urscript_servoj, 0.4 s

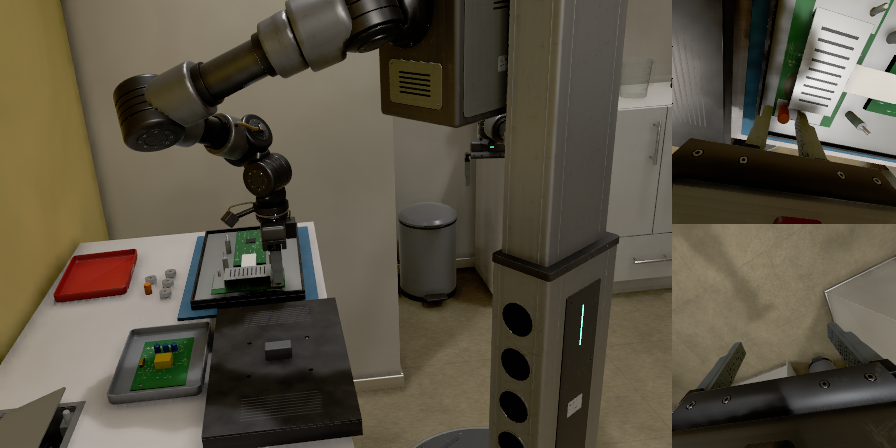R joints 11 10 27 86 20 -101 0, 425 -502 25, 0 0 -100, 74 68 0, 110. L joints 62 47 -106 119 -65 -34 33, 326 296 55, 0 0 -100, 83 -56 0, 32. Torso joints 831. Base. Camera -717 955 645, 73 -57 -37, -63 -77 -6
servoj([0.1875, 0.1688, 0.4649, 1.5064, 0.3464, -1.7613, -0.0012]) # right
rq_move(0) # right
servoj([1.0758, 0.8234, -1.8508, 2.0780, -1.1392, -0.5966, 0.5815]) # left
rq_move(181) # left
set_torso([0.831])
set_base([0.000, 0.000, 0.0000])

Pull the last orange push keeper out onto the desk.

servoj([1.0539, 0.8228, -1.8500, 2.0531, -1.1115, -0.6070, 0.5473]) # left
